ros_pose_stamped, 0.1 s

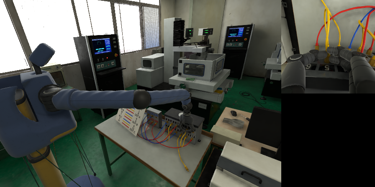R 872 -727 985, 5 1 -100, -16 99 0, 1, tips 0 -14 160, 15 5 159, -15 14 162. Base. Camera -8 -1223 1787, 58 71 -40, 75 -66 -7
pose: {position: {x: 0.8724, y: -0.7268, z: 0.9854}, orientation: {x: -0.079, y: 0.997, z: 0.002, w: 0.025}}
gripper: {position: 0.0009}
thumb: {thumb_x: 0.0000, thumb_y: -0.0138, thumb_z: 0.1600}
index: {index_x: 0.0152, index_y: 0.0054, index_z: 0.1591}
middle: {middle_x: -0.0152, middle_y: 0.0139, middle_z: 0.1617}
base: {forward: 0.0000, left: 0.0000, turn_left: 0.000}

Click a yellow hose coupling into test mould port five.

pose: {position: {x: 0.8837, y: -0.7247, z: 0.9870}, orientation: {x: -0.080, y: 0.996, z: 0.002, w: 0.028}}
gripper: {position: 0.0000}
thumb: {thumb_x: 0.0000, thumb_y: 0.0014, thumb_z: 0.1497}
index: {index_x: 0.0152, index_y: -0.0046, index_z: 0.1531}
middle: {middle_x: -0.0152, middle_y: -0.0016, middle_z: 0.1534}
base: {forward: 0.0001, left: 0.0000, turn_left: 0.000}
